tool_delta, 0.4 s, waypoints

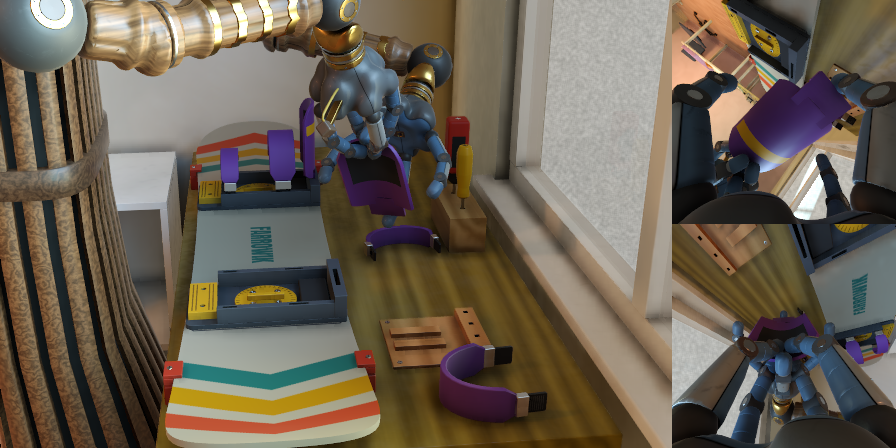R 49 452 1430, 21 87 45, -41 -34 84, 8, tips 0 -13 179, 16 -1 178, 0 14 180, -15 1 179. L 68 528 1468, -35 49 -80, 20 87 45, 181, tips 0 95 179, 95 0 180, 0 -105 179, -93 0 180. Base. Camera 743, 0 38 92, 100 1 0

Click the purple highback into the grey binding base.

R500500500500500501492t500508496i494505497m499485491r513498493 L500500500500500500503t500502500i500500500m500499500r498500500 B500500500
